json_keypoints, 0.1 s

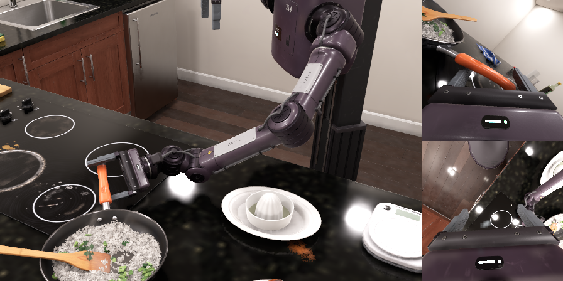R 376 17 396, 0 0 -100, 0 100 0, 110. L 749 291 80, 98 21 -1, 17 -76 63, 93. Camera 740 1345 807, -23 -83 -51, -96 26 0
{"right": {"points": [376.3, 17.3, 516.0, 376.2, -47.9, 396.0, 376.1, 82.1, 395.9]}, "left": {"points": [631.5, 265.4, 81.6, 758.5, 248.2, 115.8, 738.8, 334.1, 44.8]}}

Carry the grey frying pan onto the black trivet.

{"right": {"points": [375.5, 16.8, 516.2, 375.6, -48.2, 396.2, 375.5, 81.8, 396.2]}, "left": {"points": [631.2, 266.3, 82.0, 759.8, 243.3, 121.4, 736.9, 341.1, 39.1]}}
